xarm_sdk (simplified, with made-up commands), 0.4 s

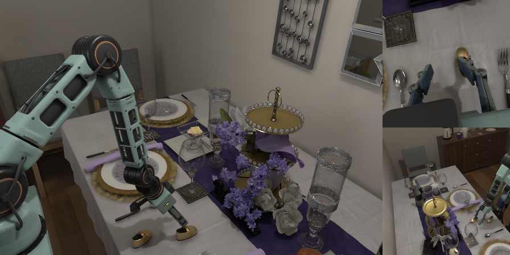R 492 90 60, 46 6 -89, 12 -99 0, 67. Camera 134 -617 875, 44 75 -50, 86 -51 0
arm.set_servo_cartesian([492.2, 89.7, 60.3, -179.7, -27.4, 6.6])
arm.set_gripper_position(415)

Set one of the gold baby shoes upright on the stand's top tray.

arm.set_servo_cartesian([477.2, 69.6, 76.0, -178.5, -25.9, 6.2])
arm.set_gripper_position(423)
